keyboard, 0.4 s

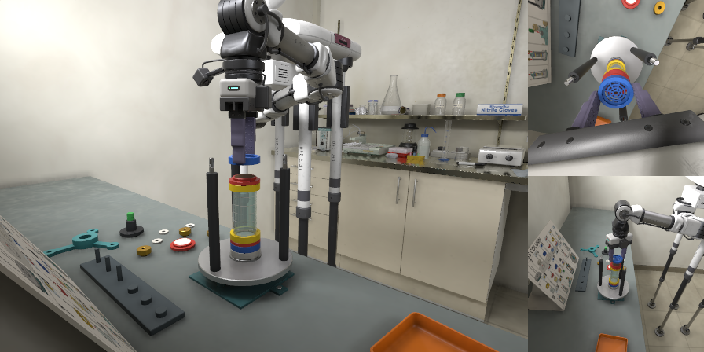R -34 72 531, -1 100 0, 21 1 98, 55. Base. Camera 302, 0 20 98, 100 0 0

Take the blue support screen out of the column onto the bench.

> a34 r32 w37 x9
